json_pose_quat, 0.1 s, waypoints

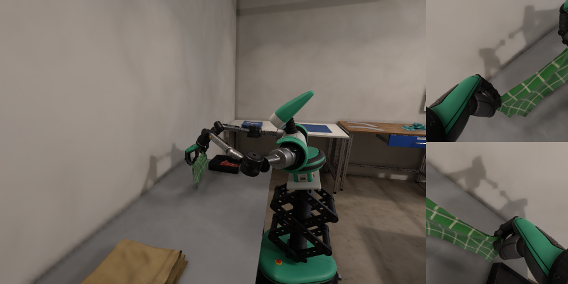R 648 107 180, 1 1 -100, 100 9 1, 0, tips 15 48 121, 21 59 125, 4 57 124, -12 53 122, -28 55 109. L 616 327 194, 1 1 -100, -100 -8 -2, 0, tips 16 -49 121, 17 -61 126, 4 -55 124, -13 -52 122, -27 -53 110. Base. Camera 23 1377 681, 38 -88 -29, -92 -40 -1
{"right": {"position": [0.648, 0.107, 0.180], "rotation": [0.001, 0.675, 0.738, 0.008], "gripper": 0.000, "thumb": [0.015, 0.048, 0.121], "index": [0.021, 0.059, 0.125], "middle": [0.004, 0.057, 0.124], "ring": [-0.012, 0.053, 0.122], "little": [-0.028, 0.055, 0.109]}, "left": {"position": [0.616, 0.327, 0.194], "rotation": [0.009, -0.734, 0.679, -0.002], "gripper": 0.000, "thumb": [0.016, -0.049, 0.121], "index": [0.017, -0.061, 0.126], "middle": [0.004, -0.055, 0.124], "ring": [-0.013, -0.052, 0.122], "little": [-0.027, -0.053, 0.110]}, "base": [0.000, 0.000, 0.000]}

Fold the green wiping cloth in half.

{"right": {"position": [0.646, 0.106, 0.165], "rotation": [0.001, 0.680, 0.733, 0.008], "thumb": [0.019, 0.069, 0.109], "index": [0.020, 0.043, 0.118], "middle": [0.004, 0.052, 0.121], "little": [-0.028, 0.056, 0.109]}, "left": {"position": [0.610, 0.326, 0.178], "rotation": [0.009, -0.731, 0.682, -0.002], "thumb": [0.020, -0.070, 0.109], "index": [0.020, -0.041, 0.118], "middle": [0.004, -0.048, 0.121], "little": [-0.027, -0.054, 0.110]}, "base": [0.000, 0.000, -0.001]}
